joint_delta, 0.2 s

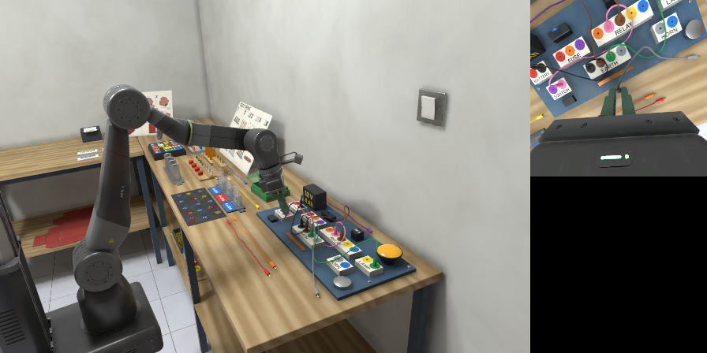R joints 2 27 79 -8 60 30, 597 -112 941, 23 -13 -96, -48 -88 0, 10. Torso joints 314. Base. Camera 52 -1012 1483, 44 81 -38, 87 -49 -6

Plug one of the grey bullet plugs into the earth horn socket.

R535461556511366349490 B500500500
